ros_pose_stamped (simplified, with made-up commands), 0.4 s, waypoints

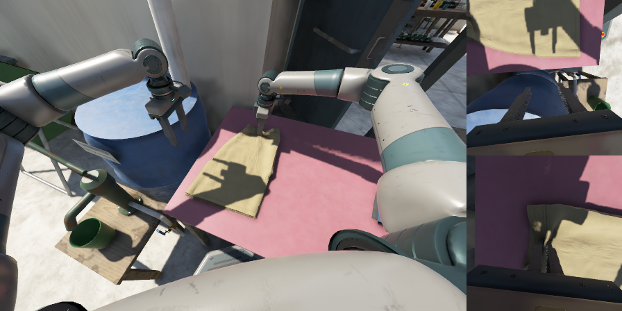R 666 -272 18, 1 -1 -100, -87 49 -1, 10. L 581 92 158, 0 0 -100, -87 49 0, 70. Base. Head -12 52. Camera 129 -16 573, 60 -13 -79, -21 -98 0
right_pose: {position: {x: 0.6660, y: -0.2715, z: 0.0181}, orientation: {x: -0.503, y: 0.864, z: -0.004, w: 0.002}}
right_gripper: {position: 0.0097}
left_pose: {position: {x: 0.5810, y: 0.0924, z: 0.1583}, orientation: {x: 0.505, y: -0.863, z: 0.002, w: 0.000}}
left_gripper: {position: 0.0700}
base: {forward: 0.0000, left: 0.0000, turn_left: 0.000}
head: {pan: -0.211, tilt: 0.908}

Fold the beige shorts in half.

right_pose: {position: {x: 0.6624, y: -0.2705, z: 0.0139}, orientation: {x: -0.503, y: 0.864, z: -0.001, w: -0.001}}
right_gripper: {position: 0.0048}
left_pose: {position: {x: 0.5814, y: 0.0921, z: 0.1581}, orientation: {x: 0.505, y: -0.863, z: 0.002, w: 0.000}}
